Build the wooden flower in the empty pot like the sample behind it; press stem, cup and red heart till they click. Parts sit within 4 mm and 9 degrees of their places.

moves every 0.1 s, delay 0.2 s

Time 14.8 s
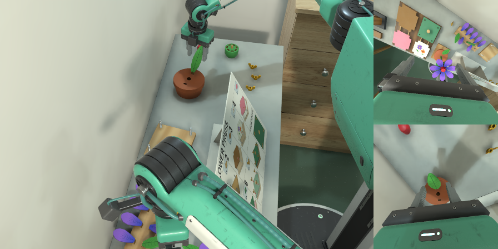C550 R510754544501600503587500452052e593662566 L495673329501600500488500599110e566630269

R495495432500518500500
R495497429499519500500
R496497429499519500500e455502485
R497497429500519500500e453501482
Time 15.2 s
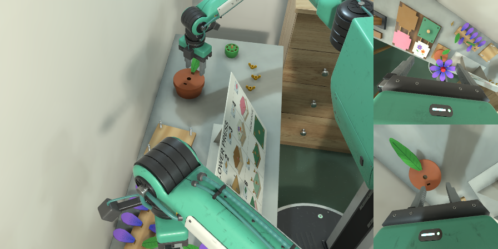C550 R508751523502600503577500436052e584663564 L494673329501600500488500599110e566630269

R496497429500520501500e450500478
R497498429499520501500
R496497429499520501500
R497498429500520501500
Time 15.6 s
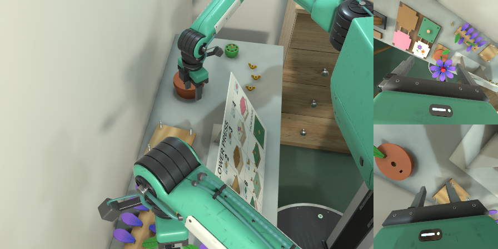C550 R506751490502600502553500416052e566663557 L494673329501600500488500599110e566630269

R497498429500520501500
R496498429500520500500e450508455
R495498430499519501500e452506449
R494498429499518501500e456507447
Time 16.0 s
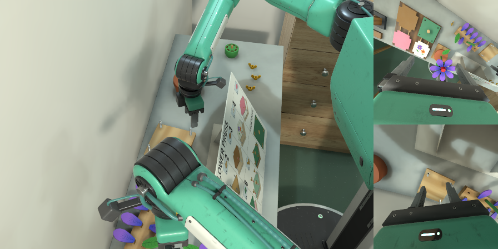C550 R504750461501600501528501404052e545666543 L494673329501600500488500599110e566630269

R493499430500518501500e459509442
R491500430500517501500e463509439
R489500431500516501500
R486500432499515501500
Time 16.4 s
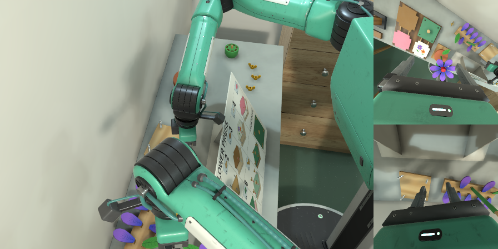C550 R501750431501600501502501400052e526669521 L495673329501600500488500599110e566630269

R484501432499513501500
R481503433500511501500
R479505434500510501500
R475507436499508501500
